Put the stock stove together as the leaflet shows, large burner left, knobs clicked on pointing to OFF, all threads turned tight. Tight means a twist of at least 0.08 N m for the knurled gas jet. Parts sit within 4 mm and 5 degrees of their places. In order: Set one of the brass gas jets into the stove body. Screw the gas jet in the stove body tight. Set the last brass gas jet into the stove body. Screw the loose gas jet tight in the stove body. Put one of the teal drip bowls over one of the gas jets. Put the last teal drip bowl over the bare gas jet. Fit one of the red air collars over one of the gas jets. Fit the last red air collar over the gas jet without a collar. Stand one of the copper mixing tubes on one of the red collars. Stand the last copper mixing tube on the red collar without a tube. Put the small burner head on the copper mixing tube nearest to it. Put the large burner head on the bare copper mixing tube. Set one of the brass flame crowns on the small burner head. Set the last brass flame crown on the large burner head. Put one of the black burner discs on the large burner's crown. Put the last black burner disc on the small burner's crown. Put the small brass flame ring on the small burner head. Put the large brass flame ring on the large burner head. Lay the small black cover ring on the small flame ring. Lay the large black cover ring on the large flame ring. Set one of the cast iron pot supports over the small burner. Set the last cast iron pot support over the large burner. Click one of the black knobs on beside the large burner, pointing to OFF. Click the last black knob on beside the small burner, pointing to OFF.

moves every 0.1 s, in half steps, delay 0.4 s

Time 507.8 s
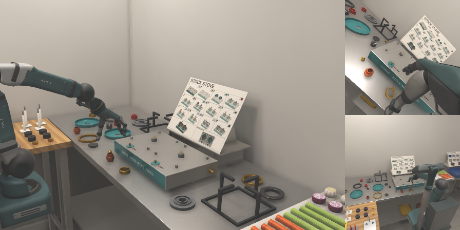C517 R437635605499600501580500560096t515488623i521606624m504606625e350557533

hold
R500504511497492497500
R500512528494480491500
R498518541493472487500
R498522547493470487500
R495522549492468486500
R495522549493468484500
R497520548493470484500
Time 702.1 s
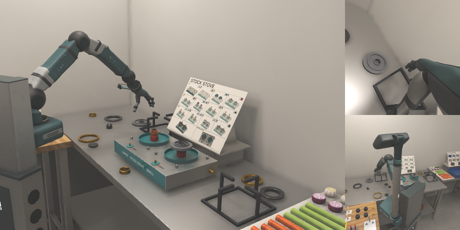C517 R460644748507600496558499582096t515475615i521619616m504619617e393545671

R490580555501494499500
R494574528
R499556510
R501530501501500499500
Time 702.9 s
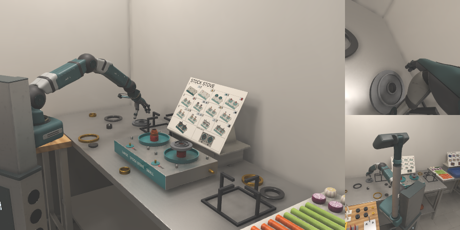C517 R455666776509600496547499588096t515475615i521619616m504619617e396571687

R501518499
R500536497
R499542499
R500536500t500502501i500497502m500497502
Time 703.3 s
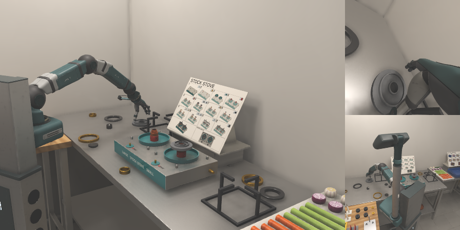C517 R455666776509600497547498588096t515475615i521619616m504619617e396571687

R500524500t500503502i500498501m500499500
R500512500t500509504i500493503m500497501
Rt500502502i500499500m500501500
Rt500506502i500495502m500497501
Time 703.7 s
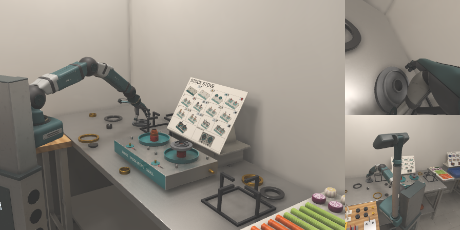C517 R455673775509600497547498588096t515475615i521619616m504619617e397576688

Rt500509503i500494502m500496501
Rt500517505i500489504m500493502
Rt501519505i500487504m500493502
hold
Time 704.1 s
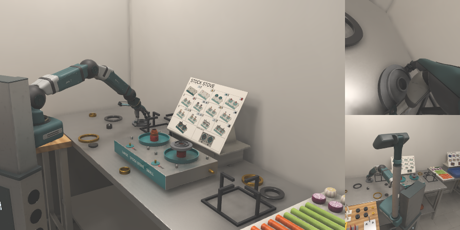C517 R455676775509600497547498588096t515479618i521615618m504618618e397577688

Rt501519505i499485505m500495502
hold
Rt500520504i499484505m500495502
Rt500522504i499483505m500494502
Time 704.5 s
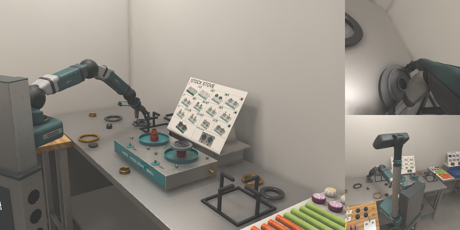C517 R455676775509600497547498588096t515484620i521612619m504612620e397577688

R501502499
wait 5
R500482500i499482506m501493502
R500456500
R500430500
R500414497
